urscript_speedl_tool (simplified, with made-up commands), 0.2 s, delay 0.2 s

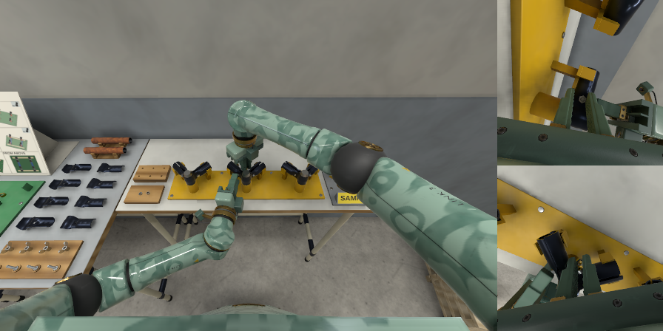R -9 501 415, 1 100 1, 76 -1 65, 9. L -45 517 371, 18 8 98, -10 -99 9, 19. Base. Head 0 50. Camera 587, 0 77 64, 100 0 0

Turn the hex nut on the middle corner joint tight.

right: speedl(in_tool([0.000, 0.007, 0.005, 0.00, 0.00, 0.00]), a=5)
right: rq_move(255)
left: speedl(in_tool([-0.002, 0.004, -0.028, 0.00, 0.00, 0.00]), a=5)
left: rq_move(212)
set_base([0.000, 0.000, 0.00])
set_head([0.00, 0.00])
